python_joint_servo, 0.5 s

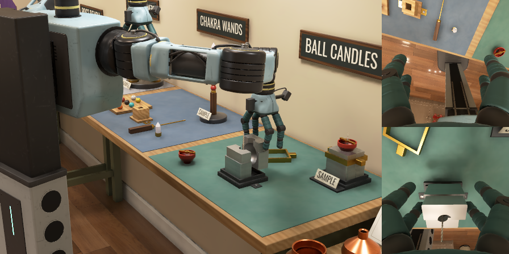R joints 95 84 -103 117 -94 82 -42, 401 -367 104, 0 0 -100, -26 -97 0, 88, tips 18 -52 131, 19 52 131, -19 39 131, -19 -42 131. L joints 112 40 -87 113 -67 99 -15, 386 109 295, 0 0 -100, 0 -100 0, 112, tips 19 66 131, 19 -66 131, -19 -66 131, -19 66 131. Torso joints 704. Camera -776 -1222 643, 68 65 -33, 69 -73 -1
right.servo_j([1.653, 1.460, -1.797, 2.035, -1.636, 1.435, -0.731])
right.gripper.move(0.088)
right.move_thumb(0.018, -0.052, 0.131)
right.move_index(0.019, 0.052, 0.131)
right.move_middle(-0.019, 0.039, 0.131)
right.move_ring(-0.019, -0.042, 0.131)
left.servo_j([1.958, 0.701, -1.514, 1.972, -1.176, 1.733, -0.259])
left.gripper.move(0.112)
left.move_thumb(0.019, 0.066, 0.131)
left.move_index(0.019, -0.066, 0.131)
left.move_middle(-0.019, -0.066, 0.131)
left.move_ring(-0.019, 0.066, 0.131)
torso.move(0.704)

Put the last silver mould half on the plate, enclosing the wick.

right.servo_j([1.649, 1.472, -1.794, 2.063, -1.633, 1.431, -0.706])
right.gripper.move(0.087)
right.move_thumb(0.018, -0.053, 0.131)
right.move_middle(-0.019, 0.025, 0.130)
right.move_ring(-0.019, -0.029, 0.130)
left.servo_j([1.957, 0.702, -1.514, 1.973, -1.176, 1.732, -0.259])
